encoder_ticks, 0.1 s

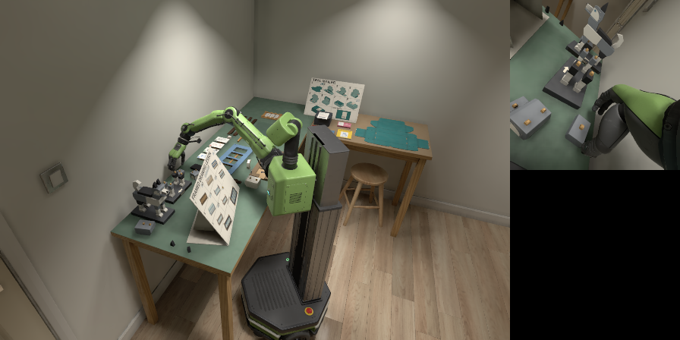R joints -42 123 67 48 85, 537 -503 62, 12 -8 -99, 71 70 3, 64, tips 15 8 124, 24 86 126, 6 86 125, -10 41 66. Torso joints 505. Base. Camera 479 1048 1072, -21 -80 -57, -97 24 2
1574,3443,2812,2595,3012,64,15,8,124,24,86,126,6,86,125,-10,41,66,505,0,0,2048

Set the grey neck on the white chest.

1568,3444,2813,2594,3016,64,14,7,124,24,86,126,6,86,125,-10,41,66,505,0,0,2048
